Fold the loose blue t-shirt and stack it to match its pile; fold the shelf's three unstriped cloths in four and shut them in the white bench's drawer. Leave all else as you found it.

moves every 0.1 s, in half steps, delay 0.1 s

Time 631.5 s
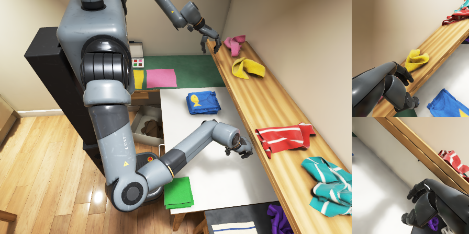C551 R568664340500600500596500527039t517519624i526575625m506575625r485575621e469612284 L549617470515599498402515511040t517481623i526425624m506425624r485425621e444539514

B505500501
B505500502
B505500502
B504500502
B504500501
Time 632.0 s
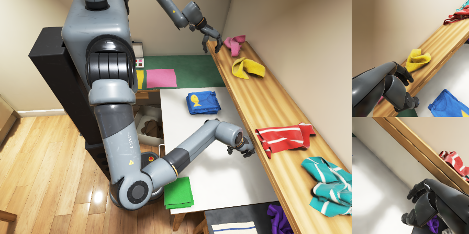C551 R571664341500600500596500527039t517519624i526575625m506575625r485575621e472612285 L551617471515599499402515511040t517481623i526425624m506425624r485425621e446539515

hold
B502500500
hold
hold
hold
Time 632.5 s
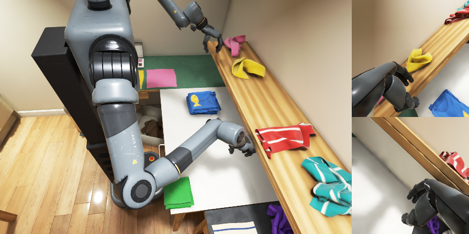C551 R572664342500600500596500527039t517519624i526575625m506575625r485575621e473612285 L552617472515599499402515511040t517481623i526425624m506425624r485425621e447539515

R500500500
hold
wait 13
R489502504 L500496502500502500500
R478502507500498498500 L501492504
R471502512501496496500 L501490504500502500500
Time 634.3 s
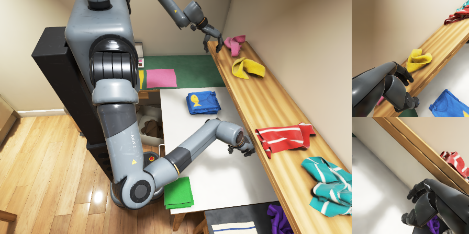C551 R570665342501600500596499528039t517519624i526575625m506575625r485575621e471612285 L553616472515599498402515511040t517481623i526425624m506425624r485425621e446539515

R470502515501496496500 L501488504500504500500
R469504517500496498500 L503488507500504502500
R470502522502496499500 L504490507500504502500
R471502526503496497500 L506488508500506500500
R472500530501494496500 L506488508500506500500
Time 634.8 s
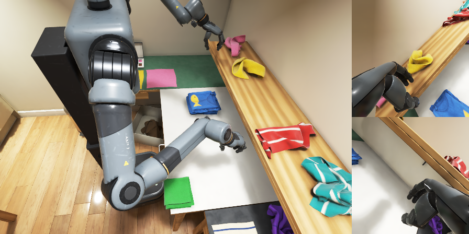C551 R561665348504600502595496532039t517519624i526575625m506575625r485575621e465613285 L553613474514599498402515516040t517481623i526425624m506425624r485425621e446537515

R473500535500494498500 L507486506500506502500
R475498543500492498500 L507484506501506502500
R477494554501490496500 L511484507501506502500
R478488569503490497500 L513484507501508502500
R477484579502490499500 L515482506501508502500
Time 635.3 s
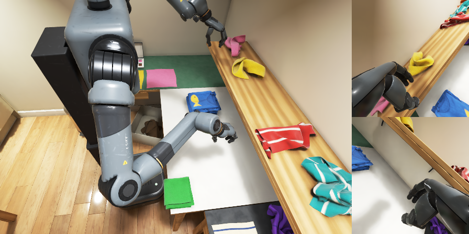C551 R554664362507600503592493539039t517519624i526575625m506575625r485575621e463617289 L556609476512599497403513522040t517481623i526425624m506425624r485425621e447534514

R475480587500488498500 L517480506501508502500
R476474591500488498500 L519480509501508502500
R478472591502488499500 L519482507501508502500
R479468588502488499500 L521482507501510504500e522480487
R483464578500488498500 L521482507500510502500e522480487
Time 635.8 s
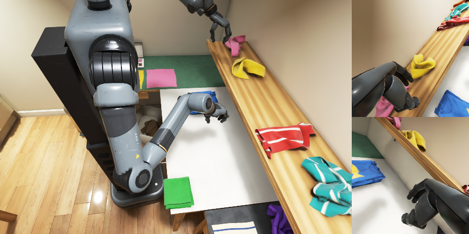C551 R548657386508600505587491549039t517519624i526575625m506575625r485575621e471625300 L561604478509600497405510531040t517481623i526425624m506425624r485425621e452530511

R489460563500488498500 L521482507500508502500
R492456550502488499500 L521486507501508502500
R495444538502490500500 L523486507501510502500
R498428533500490500500 L523486507501510502500
R502414527500490500500e559490520 L522486509501510502500
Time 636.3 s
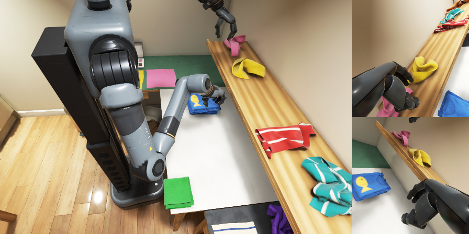C551 R546642400509599506581489558039t517519624i526575625m506575625r485575621e482626308 L567600480507600497408508539040t517481623i526425624m506425624r485425621e457528509

R505406524502490500500 L524488510501510502500
R505408522500490500500 L524490510501508502500
R505414522500490500500 L525490508502510500500
R508428520500490500500 L525492508502510500500
R509444521500490502500 L523494506500508502500
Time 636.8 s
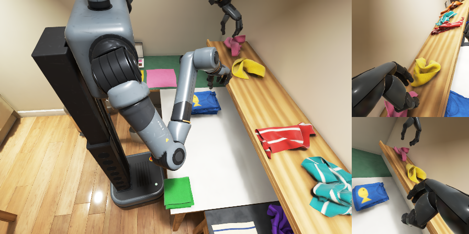C551 R547619406508599507575489565039t517519624i526575625m506575625r485575621e498622316 L574597482505600498412506548040t517481623i526425624m506425624r485425621e464531507

R513462522500488502500 L523496506500508502500
R517478523498484501500 L524500504502510500500
R526486522498482501500 L522500501502510500500
R534488522497482503500 L522500503501508502500
R540490524497484503500 L520502503501508502500e528506486
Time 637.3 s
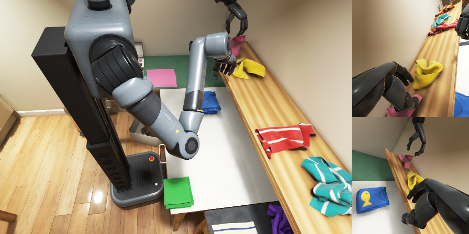C551 R553612412505600505565493576039t517519624i526575625m506575625r485575621e508618323 L580597483503600498417504555040t517481623i526425624m506425624r485425621e472534505

R546490523498484501500 L520500501502508500500e526504486
R552492523498484501500 L520500503502508500500
R554494523498484501500 L520502503501506502500
R556494524498484501500 L518502502501506502500
R558496522498486501500 L516504502502508500500
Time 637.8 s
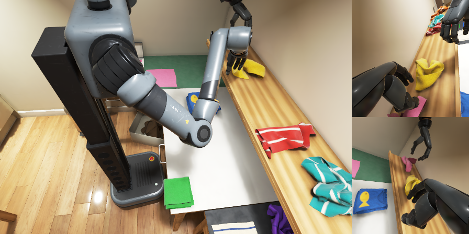C551 R567610419502600503552497585039t517519624i526575625m506575625r485575621e518610330 L585597484501600499421501561040t517481623i526425624m506425624r485425621e479536501

R559496520500488500500 L516504502500506500500
R556496517500488500500 L514504501500506500500
R554496517498488501500 L514502501502506500500
R552498516498488501500 L512504503501506502500
R548498515498490500500 L512504501
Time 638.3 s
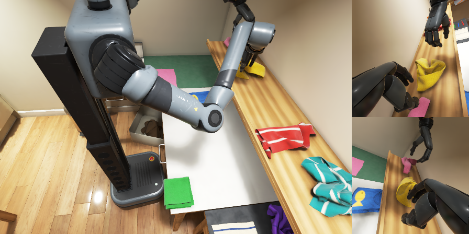C551 R583609424500600500541500591039t517519624i526575625m506575625r485575621e525600338 L589599484500600500425500566040t517481623i526425624m506425624r485425621e485540498

R542498514500492500500 L510504500500504500500
R523500507 L504504499
hold
R499498498 L498498500
R499498498
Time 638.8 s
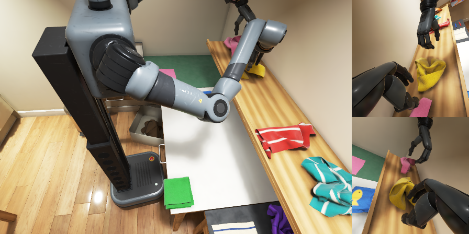C551 R589609426499600500538500593039t517519624i526575625m506575625r485575621e528596341 L591600485500600500426500567040t517481623i526425624m506425624r485425621e487541497

hold
R496502499 L496500499 B502500500
R490502498 L490500498 B505500500
R484500496 L486500497 B508500500
R481500495 L481500495 B510500500
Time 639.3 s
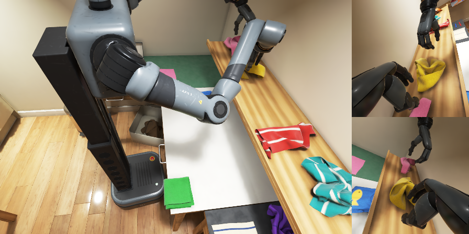C551 R588609426500600501538500592039t517519624i526575625m506575625r485575621e529598341 L590599484500600500426500567040t517481623i526425624m506425624r485425621e487541499

R477500494 L477502494e476482513 B512500500
R475500494 L475500494 B513500500
R475500494 L475498494 B514500500
R477500494 L477500494 B513500500
R481500495 L481500495 B510500500
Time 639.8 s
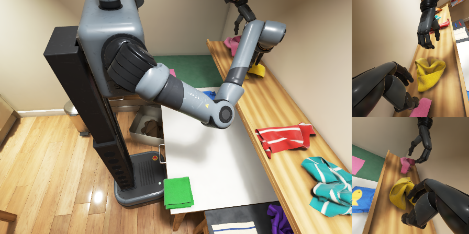C551 R588609426500600501538499592039t517519624i526575625m506575625r485575621e534601339 L591599484500600500426500567040t517481623i526425624m506425624r485425621e487537505

R484500496 L484500496 B507500500
L488498497 B505500500
hold
hold
R498498500
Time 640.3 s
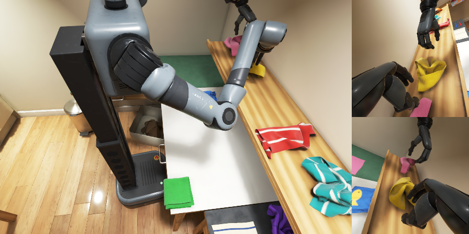C551 R589609426500600500538500592039t517519624i526575625m506575625r485575621e535602339 L591599485500600500426500567040t517481623i526425624m506425624r485425621e487536506

L498500500
hold
hold
hold
R503500507500496500500
R505500515500490500500
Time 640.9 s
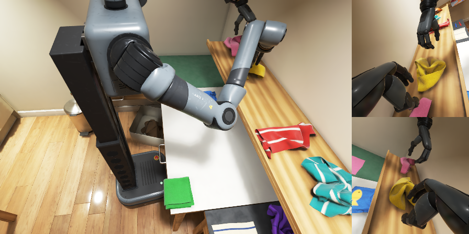C551 R589609426500600500538500593039t517519624i526575625m506575625r485575621e535602339 L591599484500600500426500567040t517481623i526425624m506425624r485425621e487536506

R508502520500486500500
R509506523500484500500
R510508525500482500500
R509512525500480498500
R509514523500480498500
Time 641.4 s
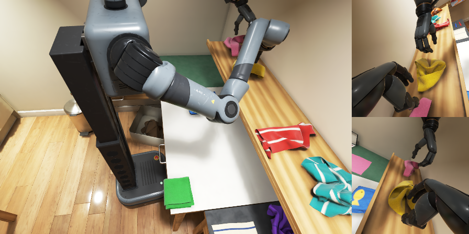C551 R591611433499600500523500597039t517519624i526575625m506575625r485575621e538598345 L591599485500600500426500567040t517481623i526425624m506425624r485425621e487536506

R507516522500480500500
R506520520500480500500
R504522517500478498500
R502524517500478498500
R501524513500480500500
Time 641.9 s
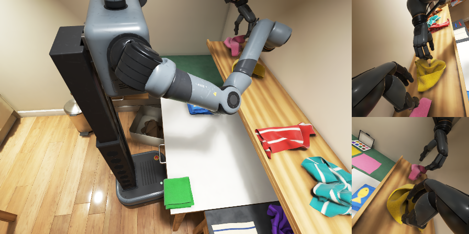C551 R593616438500600500503500600039t517519624i526575625m506575625r485575621e539595351 L591599484500600500426500567040t517481623i526425624m506425624r485425621e487536506

R500528510500482500500
R498532508500486500500
R499536506500488500500
R499538506500488500500
R499536506500490500500
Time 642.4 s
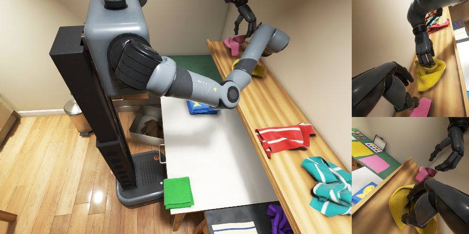C551 R593625441500600500488500599039t517519624i526575625m506575625r485575621e538594355 L591599484500600500426500567040t517481623i526425624m506425624r485425621e487536506

R499528504500492500500
R500516502
R500508500
hold
hold
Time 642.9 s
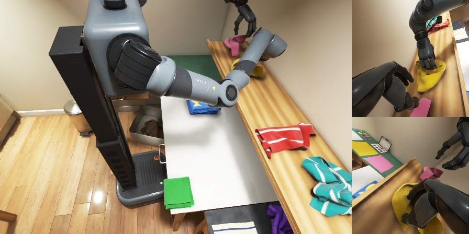C551 R593629441500600501483500599039t517519624i526575625m506575625r485574621e538595356 L590599484500600500426500567040t517481623i526425624m506425624r485425621e487536506

R500508500
R502510500
R502512500498500501500i500501500r500502501
R502510500
R502508500
R502506500
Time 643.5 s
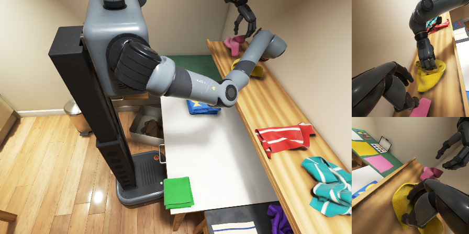C551 R593630441500600501483499599039t517519624i526574624m506575625r485575621e538594356 L590599484500600500426500567040t517481623i526425624m506425624r485425621e487536506

hold
Ri500502501
R500508500r500503501
hold
R502506500
Ri500501500
Rm500499500r500502500
hold
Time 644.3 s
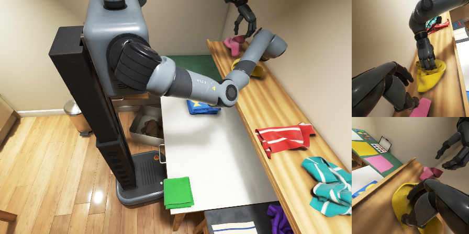C551 R593629441500600501483500599039t517519624i526575625m506575625r485575621e538594356 L590599484500600500426500567040t517481623i526425624m506425624r485425621e487536506

hold
Rt500505500i499494500m500495500r500495500
R500508498
Rt500505500i499494500m500495500r500495500
R501506494t500505500i499493500m500495500r500495500
Ri499493500m500495500r500495500
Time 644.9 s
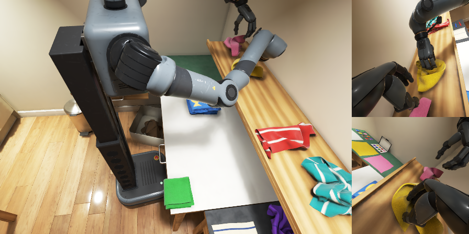C551 R593630442500600500483500598028t517524624i525569625m506570625r485570621e538595356 L590599485500600500426500567040t517481623i526425624m506425624r485425621e487536506

R502506492t500504500i499493500m500495500r500495500
Rt500504500i499492499m500495500r500495500
R501506494t500504500i499492499m500495500r500495500
R501506494t500505500i499493500m500495500r500495500
Rt500505500i499495500m500495500r500495500
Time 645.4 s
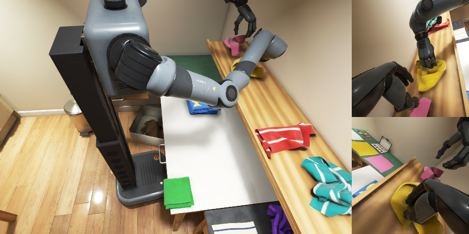C551 R593630441500600500483500598013t517530624i524558625m506562625r486563621e538595356 L590599485500600500426500567040t517481623i526425624m506425624r485425621e487536506

R501506494t500505500i499494500m500495500r500495500
Rt500506500i499493500m500494500r500495500
R501506494t500506500i499493499m500494500r500495500
R502506492t500507499m500494499r500495500
Rt500508499m500494499r500494500
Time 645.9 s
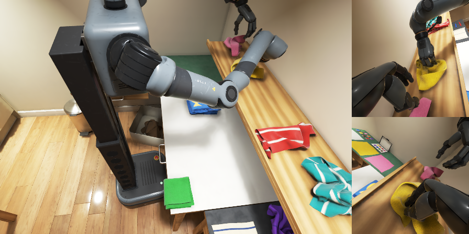C551 R593630440500600500483500598001t517535625i524551625m506555625r487557621e538595355 L590599484500600500426500567040t517481623i526425624m506425624r485425621e487536506

Rt500508499m500494500r501494500
R501506496t500503499i500498499r501494500
Rt501505499i500497499m500501500r501494499
Rt502520493i499489495m500497497
Rt505534486i499483492m500493496
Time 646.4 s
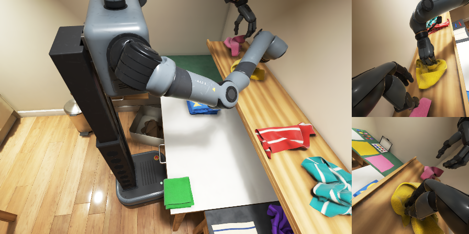C551 R593630440500600500483500598000t516539624i524548624m506550624r487549621e538595355 L590599484500600500426500567040t517481623i526425624m506425624r485425621e487536506

R500506498t506540478i498479488m500490494
Ri498479489m500490495
hold
hold
Rt508534480
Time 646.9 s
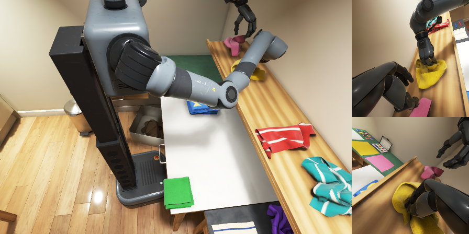C551 R593630440500600500483500598000t514544623i523547624m506550624r487549621e538595355 L590599484500600500426500567040t517481623i526425624m506425624r485425621e487536506

hold
R500500500500500500500r500499500
R500498498502500500500t507529484i499484491m500492495r500501500
R501496494505502503500t505512494i500496497m500500498r499506500
R501492494507502504500t503495500i501509501m500507500r499510501
R501488494510500502500t503490501i501512501m500508500r499508500
R501490496i501508501r499508500
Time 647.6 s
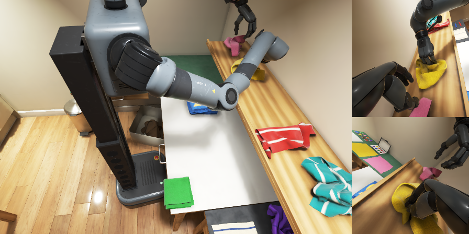C551 R593629439499600504483496598000t515543622i524552624m506554624r487555621e538596353 L591599485500600500426500567040t517481623i526425624m506425624r485425621e487536506

Rr500504500
Ri500501500r500502500
hold
Rt500499500i500501499m500501500
R500498500502502500500t500493501i501507500m500507501r499506500
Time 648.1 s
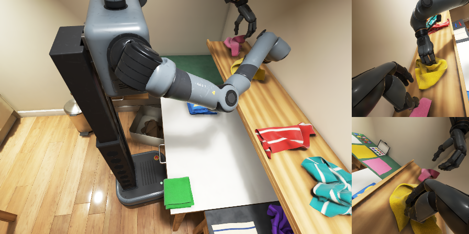C551 R593628439499600506483494598008t517535623i525559625m506559624r486560621e538596353 L591599485500600500426500567040t517481623i526425624m506425624r485425621e487536506

R500496500506502501500t500488500i501512500m500512500r499510500
R500496500508502502500t500487500i501513500m500512500r499513500
R500496500508502500500i501508500m500508500
R500496500508502500500
R500498500506502501500r500501500
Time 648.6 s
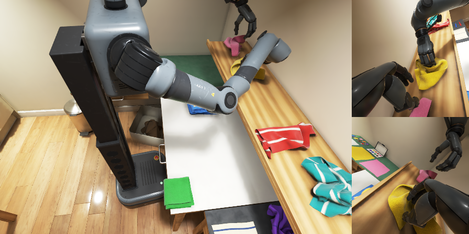C551 R593627439498599512485488598034t517521623i526572625m506572624r485573621e537598351 L591599484500600500426500567040t517481623i526425624m506425624r485425621e487536506

R500500500506502501500
R500500500508502500500
R500500498508500500500
R500498498508500502500
R500502498506502501500
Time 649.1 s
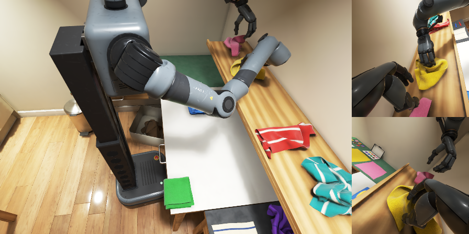C551 R593627439497598519486481597036t517520623i526573625m506573625r485573621e536600350 L591599484500600500426500567040t517481623i526425624m506425624r485425621e487536506

R499504498506502501500
R499508498506500501500
R500512500504500499500
R500510500
R500504500502500500500
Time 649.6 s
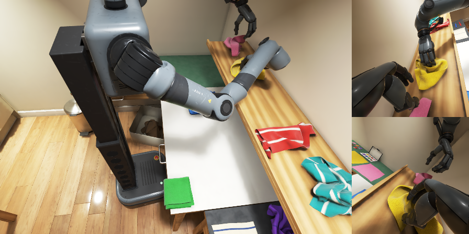C551 R593629439497597524487476596036t517520623i526573625m506573625r485573621e534603349 L591599484500600500426500567040t517481623i526425624m506425624r485425621e487536506

hold
hold
hold
R498502500
R499504498
hold
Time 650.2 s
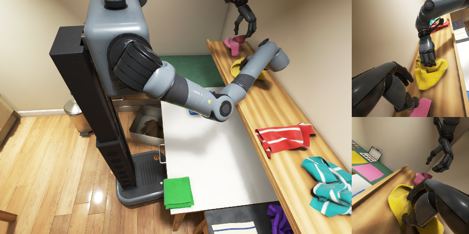C551 R593629439497597524487475596035t517521623i526573625m506573625r485573621e534603349 L591599484500600500426500567040t517481623i526425624m506425624r485425621e487536506

hold
R500502500
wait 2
R500502498
R501502494
R500502490500502500500t500499501
R501502486
R502502484500502500500t499498501
